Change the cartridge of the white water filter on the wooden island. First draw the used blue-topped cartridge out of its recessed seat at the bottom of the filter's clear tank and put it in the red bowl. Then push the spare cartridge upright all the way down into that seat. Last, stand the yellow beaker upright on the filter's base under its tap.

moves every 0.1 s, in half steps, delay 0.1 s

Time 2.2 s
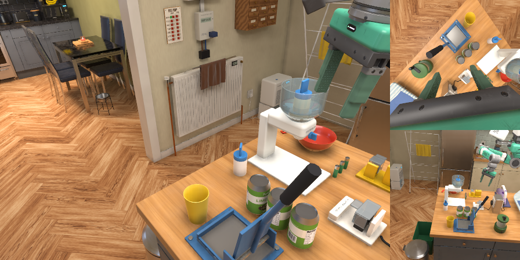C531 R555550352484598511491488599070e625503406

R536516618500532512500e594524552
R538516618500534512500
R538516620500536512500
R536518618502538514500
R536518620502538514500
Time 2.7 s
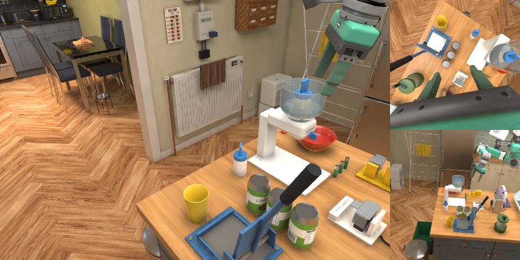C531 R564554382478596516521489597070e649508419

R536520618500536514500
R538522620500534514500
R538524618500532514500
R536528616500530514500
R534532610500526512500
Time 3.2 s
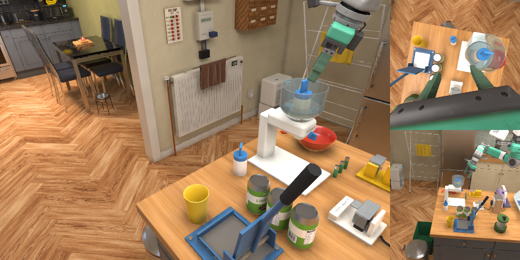C531 R573559412472593523551494586070e671514424

R532536600500522510500
R526536584500516508500
R518530560500510506500
R514522540500506504500
R506512520500504502500
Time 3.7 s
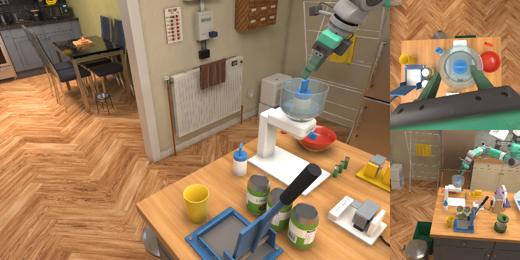C531 R580568436469591527565499576070e684522425

R502506506
hold
hold
hold
R498514500
R496530502
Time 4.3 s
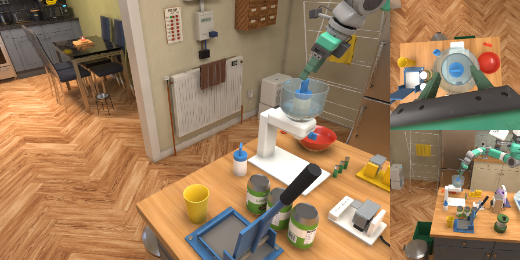C531 R580570438469591528567500574070e685523424

R494550504
R492560506
R492564506
R492560506
R494548504
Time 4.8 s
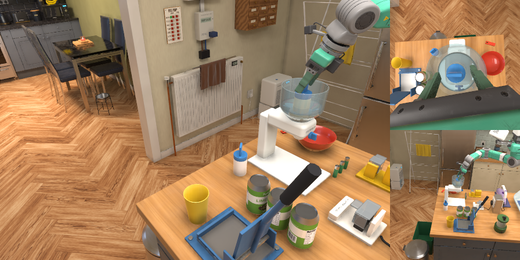C531 R579582439469591528567500574070e684529424

R496536502
R498518502
hold
hold
R500500500500500500460
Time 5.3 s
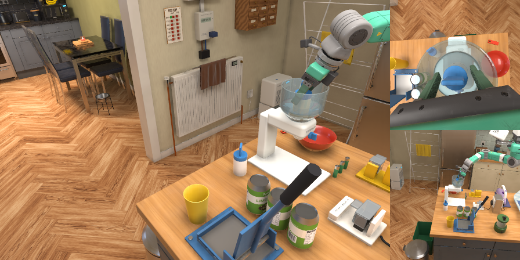C531 R578589440469591528567500574070e683533424

R500500500500500500460
R500500500500500500460
R500498500500500500460
R500500500500500500490
R500500500500500500490
R500500500500500500490
hold
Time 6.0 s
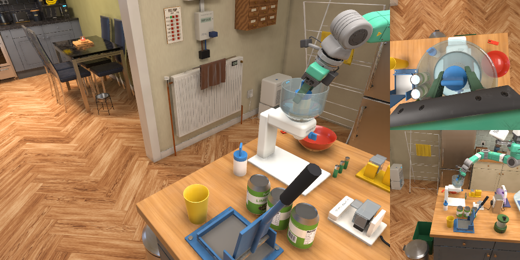C531 R578589440469591528567500574047e683533424

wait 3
R500478500
R502454500
R502420502500502500500
R504398504500504500500e502454502
R510384512500506500500
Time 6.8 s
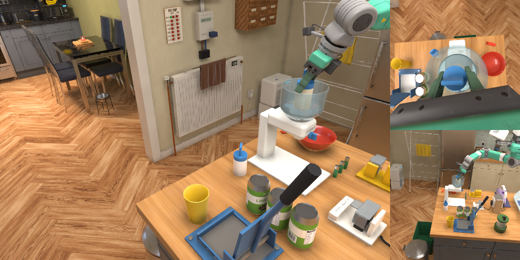C531 R578578440469591528567500574046e683529424

R520386522500508500500
R540404542502510500500
R560428560500512500500
R578468576500512500500
R584504582500514500500
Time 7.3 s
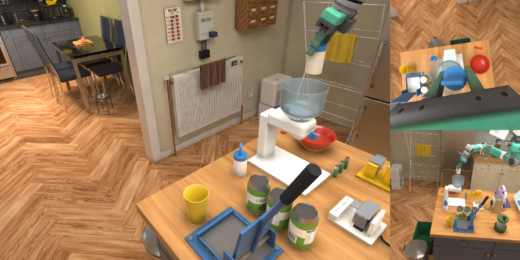C531 R588555450471591530573500568046e688517424

R580544576500514500500
R572572570500516500500
R558594556502516500500
R548604548502516500500
R538614538500514500500
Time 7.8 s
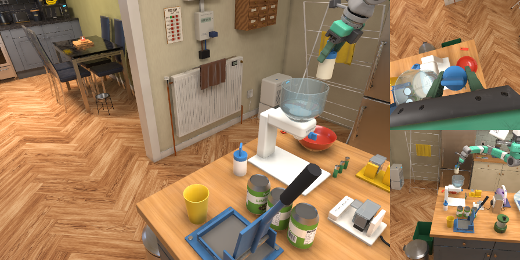C531 R605570468475591534581500558046e701524421

R532618532500514500500
R526624526500514500500
R520622520502512500500
R514624516502512500500
R510620512500512500500
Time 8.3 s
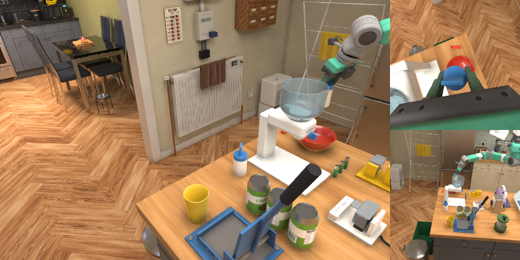C531 R612601476480591537588500548046e703539419

R506610508500508500500
R504596504500506500500
R502572500502504500500
R498550498
R498526498500502500500
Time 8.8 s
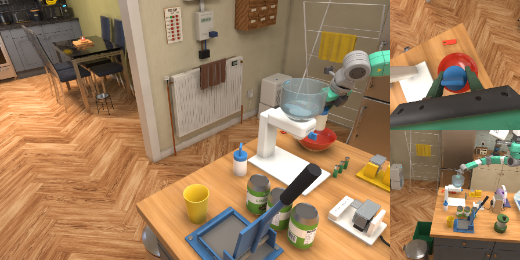C531 R614625477482591538590500543046e700552416

hold
hold
hold
hold
hold
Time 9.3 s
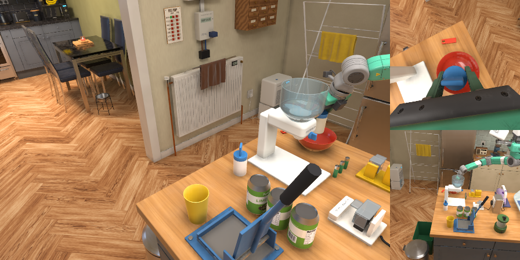C531 R614627477482591538591500542046e699554416

hold
R500518502
R498540502
R498562502
R498570500
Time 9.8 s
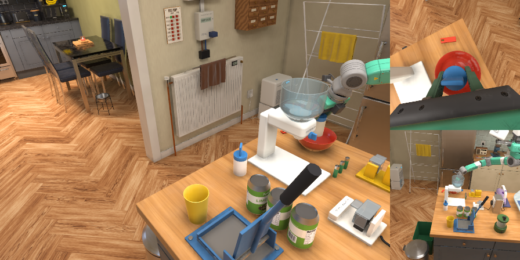C531 R614633477482591538591500542046e698556416

R498560500
R500544500
R500524500
R500508500500500500523
hold
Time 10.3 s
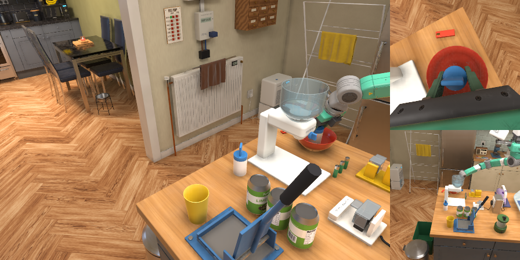C531 R614644478483591538591500542046e694562414

R500500500
hold
hold
hold
hold
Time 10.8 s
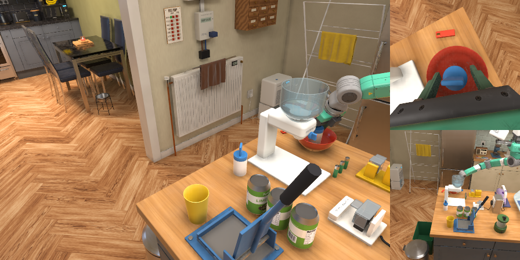C531 R614644478483591538591500542069e694563414

hold
hold
hold
hold
hold
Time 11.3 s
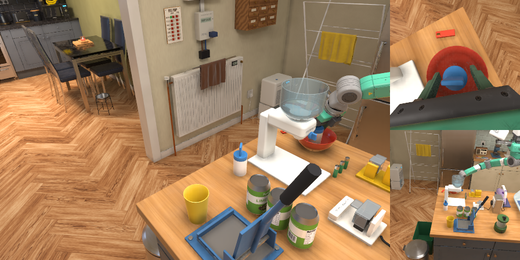C531 R614644478482591538591500542069e694563414

hold
hold
hold
R500478498502494498500
R500450496504488494500
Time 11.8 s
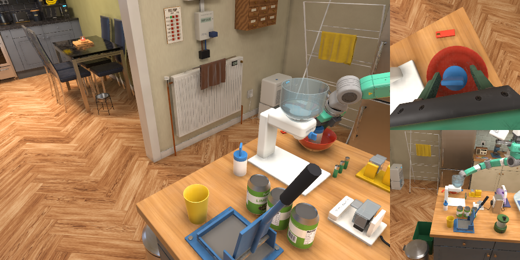C531 R614644477482591538591500542069e694563414

R498414500506476490500
R490392502506468484500
R478376514508458480500
R464374522510452476503
R452378532510446474500
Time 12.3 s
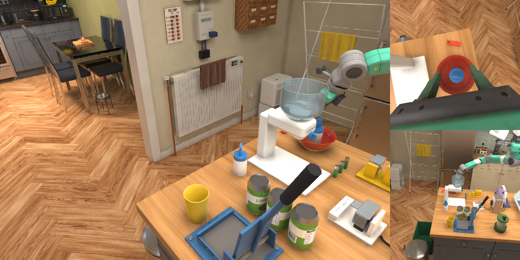C531 R611620479483590539576486564069e697549418

R438388534510444472500
R428400534510442472500
R418412528510440472500
R414428518510442470500
R404436508512442470500
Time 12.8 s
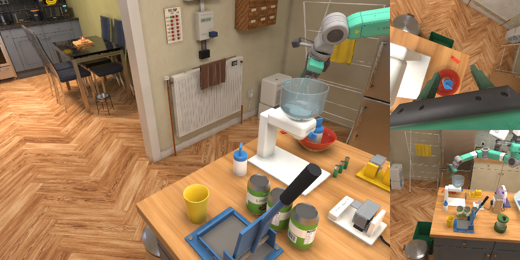C531 R594594486485590540530465589072e682529425

R400450494512442470500
R398460482512442470500
R400472470510442470500
R400480462510442470500
R404490452510444470500
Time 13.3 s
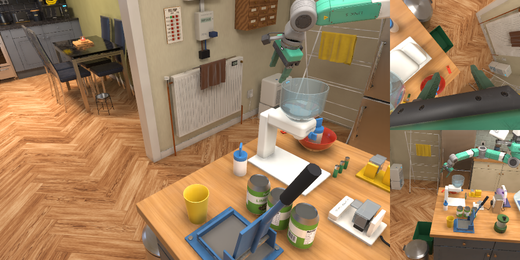C531 R568583482488590542472456586072e656520423

R406498444510444470500
R410510436510442468500
R414520428508442468500
R422534420508444468500
R430548414508444468500
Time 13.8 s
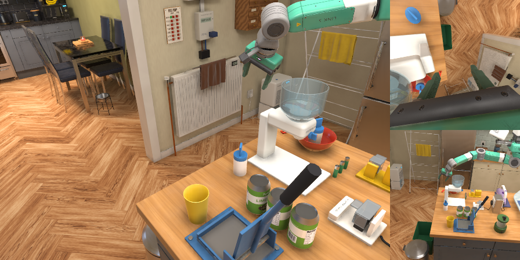C531 R546585466491589544425465555072e635520415

R442566410508444468500
R456580414506446468500
R468598420506450470500
R480608432506456472500
R490608448504462478500
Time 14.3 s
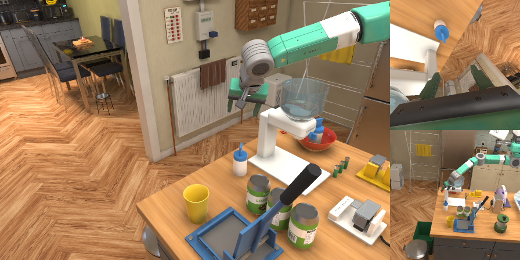C531 R534605444494588547402487512072e621527406

R496598462502470482500
R500576480500478488500
R500554488500486492500
R502528498
hold
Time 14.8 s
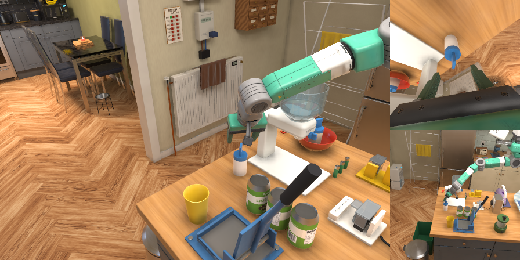C531 R533625437496588547400500490072e615539400

hold
R500498502500500500500
hold
hold
R498514502
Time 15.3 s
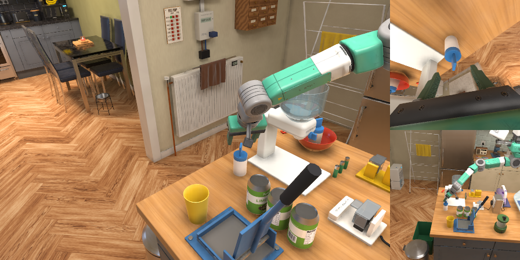C531 R533625437496588547400500490072e615539399

R498532506
R498550508
R500560512502498500500
R498564510
R500562510
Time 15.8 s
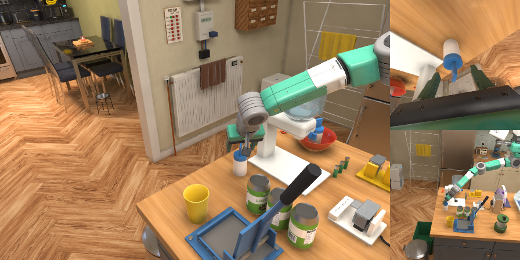C531 R533636439495588547401500490072e612546395

R498548508e484546462
R498534506
R498520502
hold
hold
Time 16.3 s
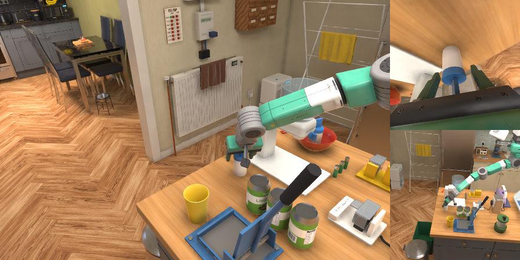C531 R533645441495588547401500489072e609556385

R500500502500500500460
R500500502500500500460
R500500500500500500460
R500500498500500502490
R500500500500500500490
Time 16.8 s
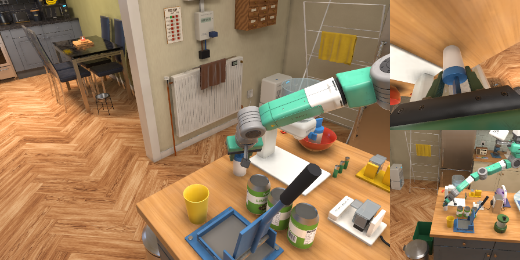C531 R533645441495588548401500489047e609556385

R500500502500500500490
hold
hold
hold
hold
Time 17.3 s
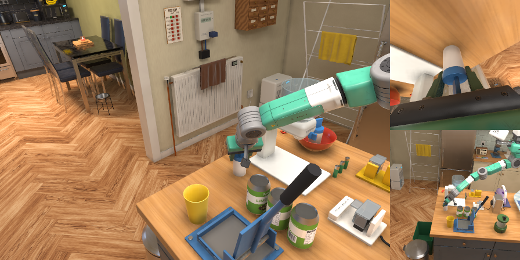C531 R533645441495588548401500489047e609556386

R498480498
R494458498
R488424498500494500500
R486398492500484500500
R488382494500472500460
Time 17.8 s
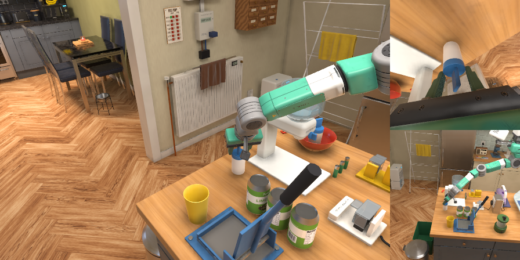C531 R531635440493588548401500486048e611550391

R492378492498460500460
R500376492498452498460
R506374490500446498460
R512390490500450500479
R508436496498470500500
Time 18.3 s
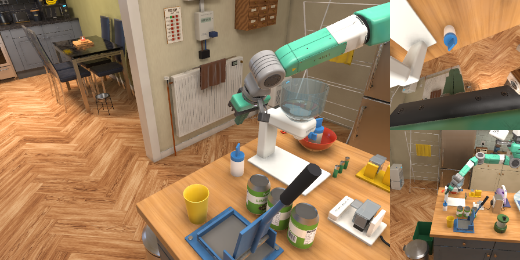C531 R531604438476587543413500450000e625527409

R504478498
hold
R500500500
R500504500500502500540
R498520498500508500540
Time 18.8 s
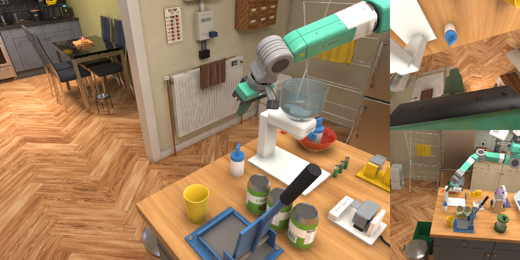C531 R531599437473588539418500443000e630521412

R496542498500518500540
R494566496498534500540
R496582496498548498532
R498584494500552498500
R498576498502548500500
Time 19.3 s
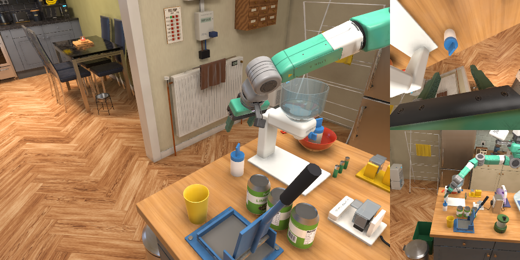C531 R530613437485589544406500467072e622529407

R500562502502536500500
R500548502502524500500
R502526502
R500510500
R500500502
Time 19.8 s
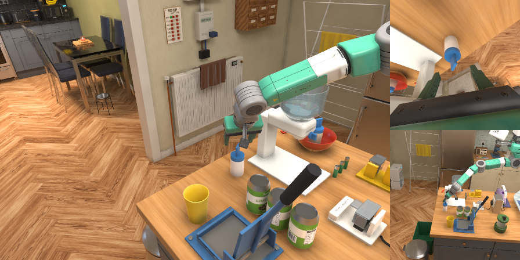C531 R531625437496588547401501490072e612541396

hold
hold
R500514502500496500500
R498530506500492502500
R498550508500488502500
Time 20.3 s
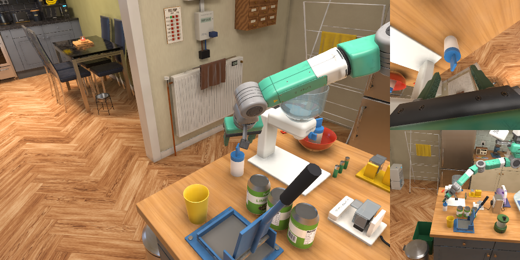C531 R530627437494588547401500488072e612541396

R498560510500486500500
R500564508500488500500
R498560508
R498550508
R498536504
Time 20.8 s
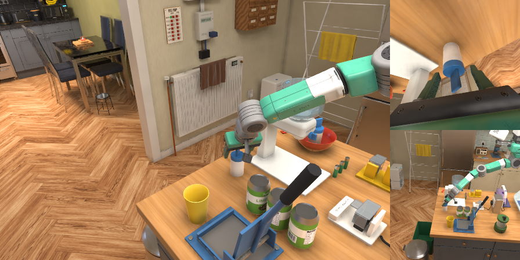C531 R530642440490588546402500480072e611551391

R500518502
hold
hold
R500500500500500500460
R500500500500500500460
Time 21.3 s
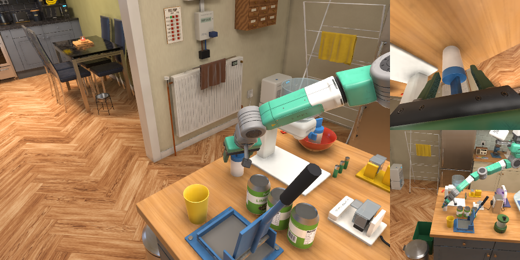C531 R530645440490588547402500480070e609555386

R500500500500500500460
R500502500500500500490
R500502500500500500490
R500502500500500500490
hold
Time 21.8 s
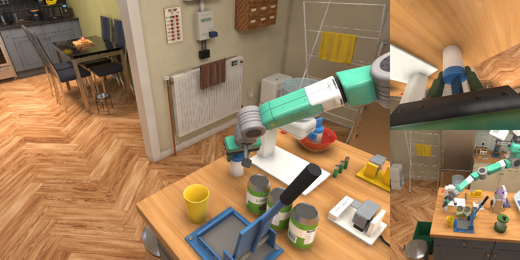C531 R530645440490588547402500480047e609555386

hold
hold
hold
R498482498
R496460498
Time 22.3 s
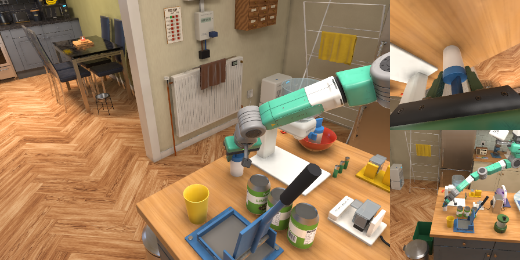C531 R530645440490588547402500480047e609555386

R492424500500496500500
R494398496500490500500
R496378496500478500500
R502376494500466500500
R508376496500456500500
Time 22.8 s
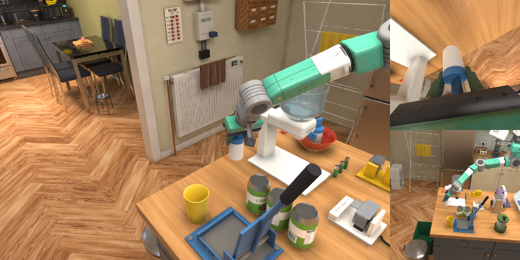C531 R529622439485588546405499469047e615540400

R514374494500448500500
R520374494500444498500
R526376494500442498500
R530378494500442500500
R536380494500444500500e590442530
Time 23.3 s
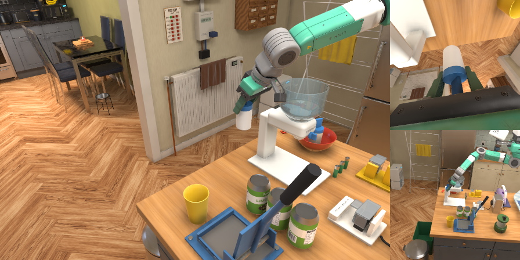C531 R533592437466588535429500430047e634517414

R544380496500450500500
R552386498500456500500
R564392500500466500500
R576404502498478500500
R594426506
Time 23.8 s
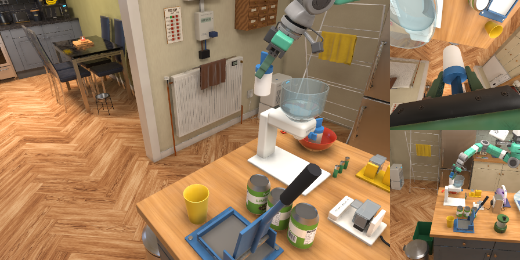C531 R547563436456587520459500409047e656503420

R606456510500496500500
R608500512500498498500
R604538512
R582578510
R556600506500498500500
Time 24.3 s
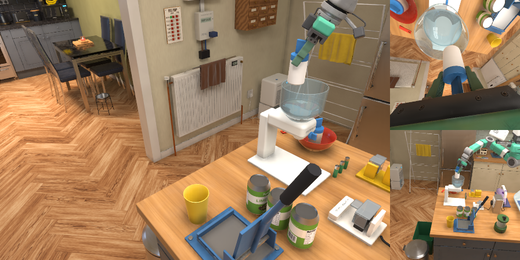C531 R572561439455588519462500407047e682499421

R528602502
R514592500
R502568500
R500548500
R500524500
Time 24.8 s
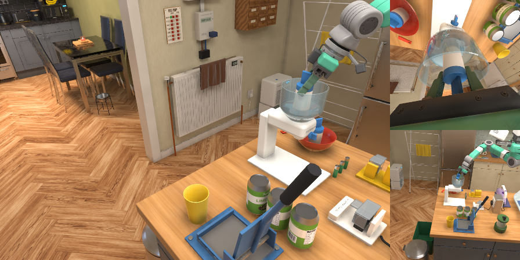C531 R577584439455588518463500407047e687510423

hold
hold
hold
R500502500
R500506502498500500500
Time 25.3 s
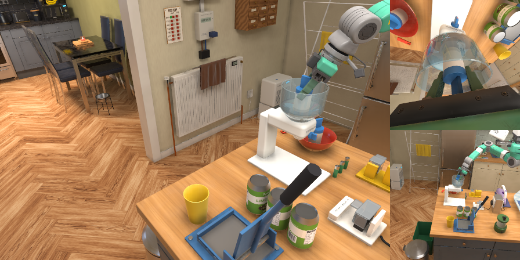C531 R577586439455588518463500407047e687511423

R500510502
R500510502
R500512502
R500512500
R500512500
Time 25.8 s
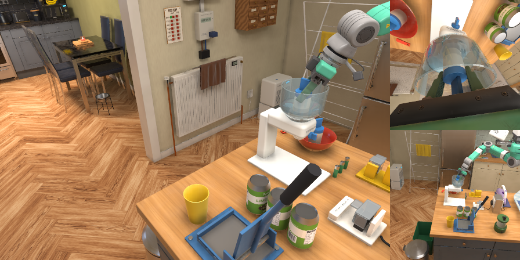C531 R577589440455588517463499407047e687513423

R500512500
R500500500500500500525
hold
hold
hold
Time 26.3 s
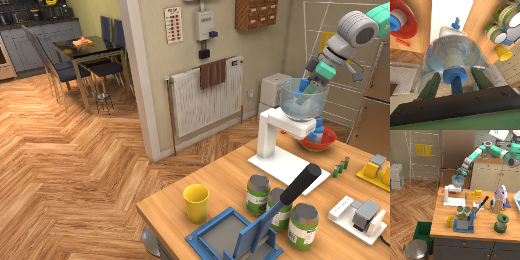C531 R577589440455588517463499407072e687513424

hold
hold
R504478498
R508450496500502500500
R512414492496506506500
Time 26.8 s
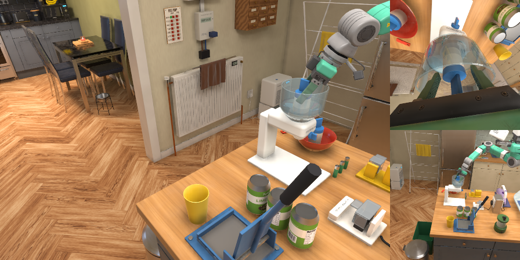C531 R578586439455588517463499407072e687513423

R512392484488510512500
R504392464480512518500
R488406440472514522532
R464434412460514524500
R444464390450510526500
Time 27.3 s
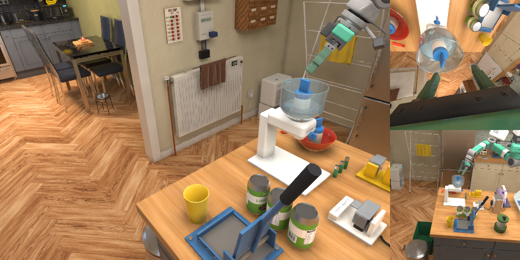C531 R578562430445583509455480413086e696504420

R434496378442504522500
R434520380436498516500
R434534382434490508500
R438540384434486502500
R444538390444486494500
